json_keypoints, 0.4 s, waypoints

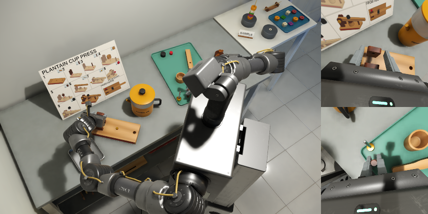R 166 -475 74, 47 14 -87, 28 -96 0, 14. L 567 -163 116, 4 -71 -70, -100 -6 0, 54. Base. Camera 119 506 1435, 10 -52 -85, -96 -27 5
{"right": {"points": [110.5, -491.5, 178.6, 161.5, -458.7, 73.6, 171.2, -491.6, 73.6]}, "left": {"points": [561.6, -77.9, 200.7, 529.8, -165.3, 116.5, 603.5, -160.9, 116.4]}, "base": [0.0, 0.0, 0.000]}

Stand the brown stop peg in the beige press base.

{"right": {"points": [110.7, -491.3, 199.8, 163.7, -465.1, 94.8, 169.4, -484.6, 94.8]}, "left": {"points": [560.4, -62.6, 247.3, 528.8, -150.3, 163.1, 602.5, -145.5, 162.9]}, "base": [0.0, 0.0, -0.001]}
